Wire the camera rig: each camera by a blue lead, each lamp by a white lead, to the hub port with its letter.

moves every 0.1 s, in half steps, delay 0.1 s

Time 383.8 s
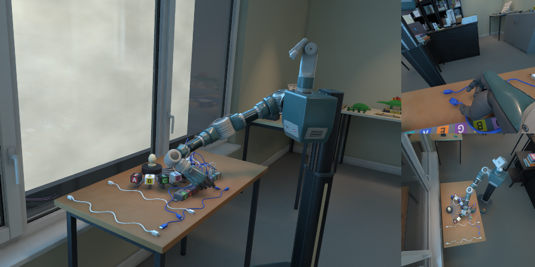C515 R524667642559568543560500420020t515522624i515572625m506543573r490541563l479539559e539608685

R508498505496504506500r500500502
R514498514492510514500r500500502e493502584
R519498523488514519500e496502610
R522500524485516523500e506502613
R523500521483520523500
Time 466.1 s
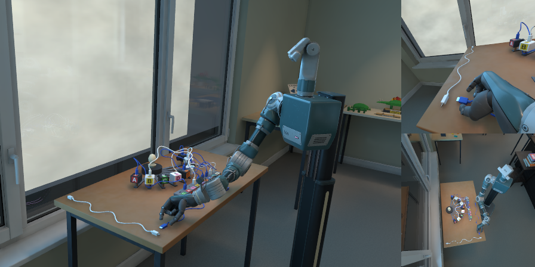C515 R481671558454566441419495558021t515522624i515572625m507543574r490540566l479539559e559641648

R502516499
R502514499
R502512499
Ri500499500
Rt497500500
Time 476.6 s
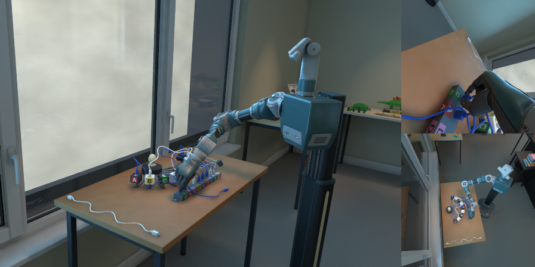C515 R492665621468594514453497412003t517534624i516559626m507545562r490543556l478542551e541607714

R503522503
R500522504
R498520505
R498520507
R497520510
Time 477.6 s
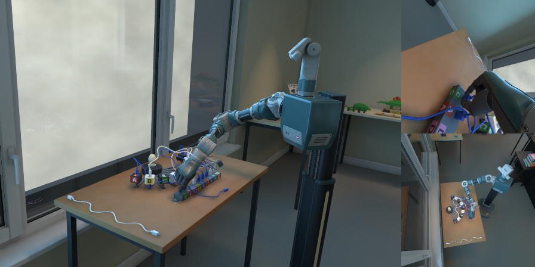C515 R492665621468594514452497412003t517534624i516559626m507545562r490543556l478542551e541607714

R498514507
R496514508
R497514510
R497516510
hold
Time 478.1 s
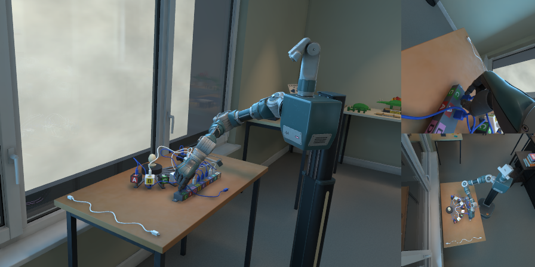C515 R492665621469594514453497412003t517534624i516559626m507545562r490543556l478542551e541607714

R499520509
R501524508
R501526508
R500528511
R498528511
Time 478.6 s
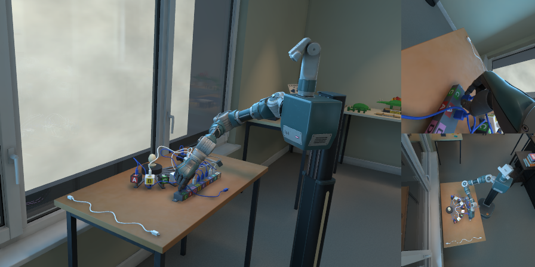C515 R492666622469594514452497412003t517535624i516560626m507545562r490543555l478542550e541607714

Rt503534484i508464481
R504518509
R504518511
R505518509
R507520508
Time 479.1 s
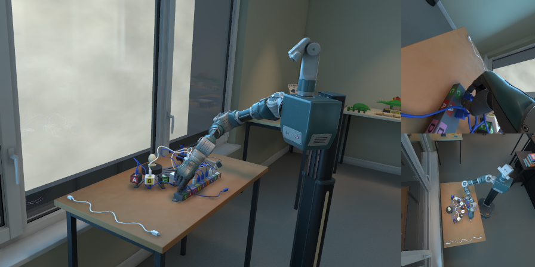C515 R491667622468594514453497412002t516535624i515560626m507545562r490543555l478542550e542608714

R507520506
R504520505
R502520506
R500518506
hold
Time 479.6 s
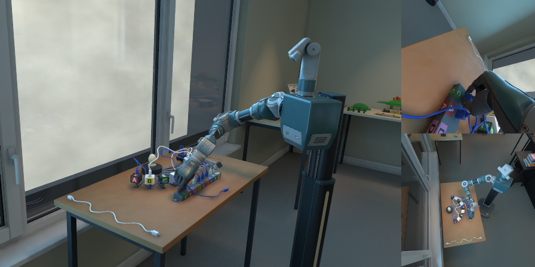C515 R491667622468594514452497412002t516535624i515560626m507545562r490543555l478542550e542608714

R501520508
hold
R504520509
hold
hold
R501510504
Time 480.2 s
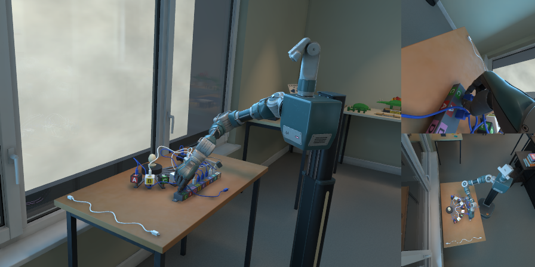C515 R491667622468594514452497412002t516535624i515560626m507545562r490543555l478542550e542608714

R502504499t502524490i505472487m500500502r500499502l500499501
R502502499t501506498i502491496m500499504r500499503l501497504
R503500501t500493500i500505499m499499509r500498509l501497509
Rt499491501i498507499m499499507r500498506
R504498500t499490501i499507499m500500505r500499505
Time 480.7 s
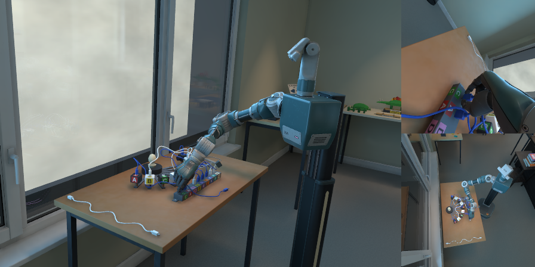C515 R491666622469594515452498412006t516533624i516564626m506544569r490541561l479539557e541608714

R503492501499502496500t499491501m500500505r500500504
R501488502497500493500t499492500i500501500m500501505r500500505
R499484503496500491500m500501506r500500505e491478505
R500482500496500491500t499493501r500499504
R498480501497500493500t498495501i500499500m500500501r500500501
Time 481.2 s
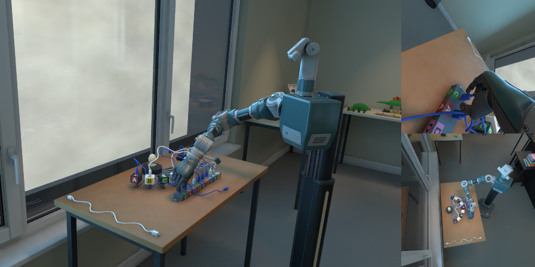C515 R491664622474596513452499412016t516526624i515568625m506544577r490540568l479539560e540606714

R498480501497500493500m500500498r500500499
R498482501496500491500i500499500r500500498
R500482500495500491500t498499500m500499498r500500498
Rt498500500r500500498
Rt499501500
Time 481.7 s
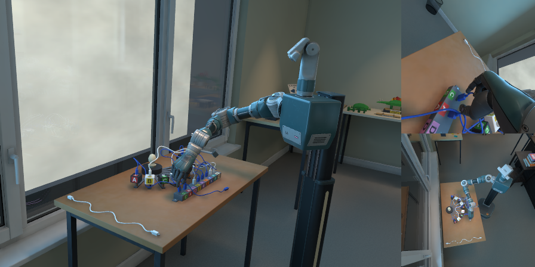C515 R491660622482598510451500413018t515522625i515567625m506544575r490540567l479539560e539602715

Rt499502500
hold
Rt500502499
Rt501502500
hold
Rt501501500
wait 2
R495500493t500505500i500496500
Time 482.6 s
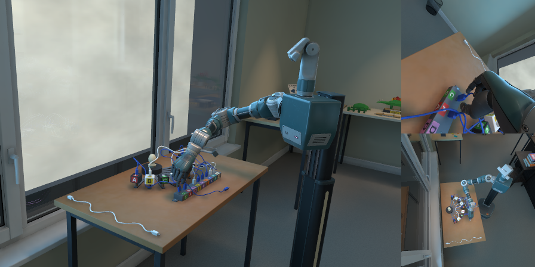C515 R491660622482598510452500412014t515526624i515567625m506543575r490540566l479539560e539602715

R492500490
R493500492i500496500
Rt500504500i500496500
Rt500504500i500496500
R504500499t500504500i500495500
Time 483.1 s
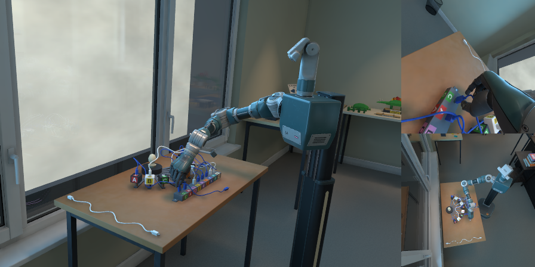C515 R489660620482598510452500412005t515532624i515562625m506543575r490540566l479539560e538602713

R504502500t500504500i500495500
R506504500t501505499i501495499m500500499
R508506504t503523491i504478490m500500497r500500498l500500498
R510508505t506538480i508464479r500500497
R511510507t506537479i506465478m500500497r500500497l501500497
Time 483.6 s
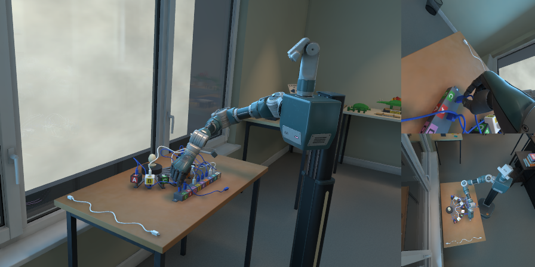C515 R490660621481598510452499412000t515539623i519554624m506543573r490540565l479539559e539603714

R509514507502500499500t506539476i505464475m500500497r500500497
R507516506t507538478i507464477m500500497r500500497l501501497
R505520507t506534481i507466479m500500497r500500497
R505522507t506531484i506469482m500500497r500500497l500500498
R505524507t505526488i505472486m500500497r500500497l500500498
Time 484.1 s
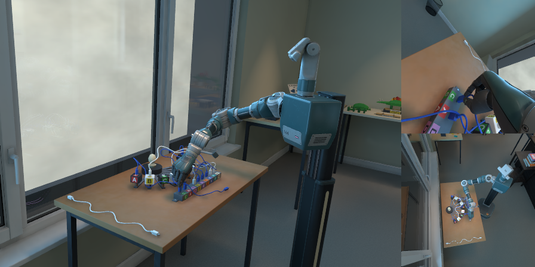C515 R491661621481598509452498412000t513541623i516556625m507544568r490540561l479540555e539603715

R505526507t505522490i505476488m500500497l500500498
R505526507t505519492i504478490m500500497r500501498l500501498
R505526507t504516494i503481492
R503526507t504514495i503482493m500501498r499501498l500501499
R505526509i503483493r499501499l500501499
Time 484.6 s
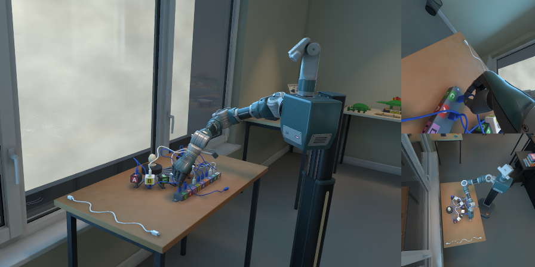C515 R490661621480598509452498412000t512541623i516556625m507544564r491541558l479540552e539603714

R508524510
R512524508t505513495r500502499
R511524507
R510524503
R507520502
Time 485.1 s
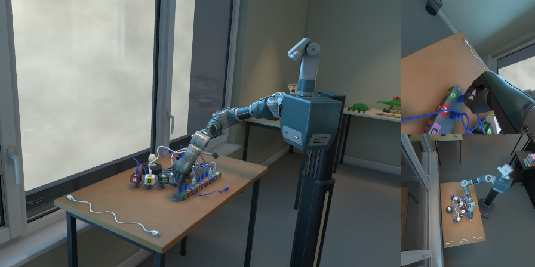C515 R491661621480598509452498412000t512541623i516556625m507545563r490543556l478541551e540603715

R503520501t505516494i503481492
R501520502t505517494
R502520506
hold
Rt505516494i503482493
